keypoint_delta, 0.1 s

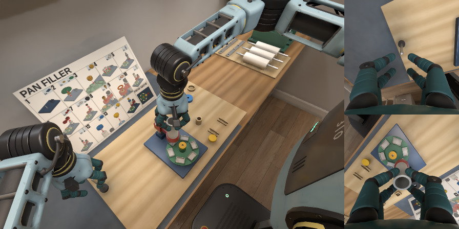R -13 439 305, -2 100 1, -99 -2 -13, 10, tips 19 -11 130, 19 15 130, -19 15 130, -19 -14 131. L -239 469 133, 0 100 0, 88 0 47, 24, tips 19 20 131, 19 -20 131, -19 -21 131, -19 20 131. Base. Camera 608, -3 79 61, 100 3 0

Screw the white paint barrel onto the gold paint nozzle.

R500503500490500499509500502t498510496i502478490m502479490r502523488 L500500500504500502496500498t500500500i500499500m500500500r500500500 B500500500
